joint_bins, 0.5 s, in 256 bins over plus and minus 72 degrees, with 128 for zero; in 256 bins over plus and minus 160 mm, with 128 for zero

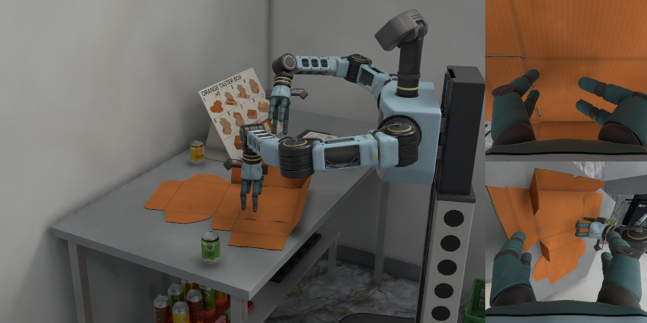R joints 100 66 -89 105 127 -73 -52, 456 -165 220, -1 63 -78, 0 78 63, 112, tips 19 -67 131, 19 66 131, -19 66 131, -19 -66 131. L joints 85 23 -94 84 -94 83 -27, 502 58 41, 0 -2 -100, 1 -100 2, 53, tips 19 22 109, 19 -47 132, -19 -53 133, -19 22 109. Torso joints 615. Base. Camera 163 1829 922, 19 -90 -38, -98 -20 0

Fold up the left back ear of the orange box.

134 95 120 124 106 122 157 255 128 128 128 128 128 128 128 128 128 128 128 128 124 149 138 129 139 120 105 83 128 131 128 128 140 111 128 138 116 128 131 129 128 128 128 128
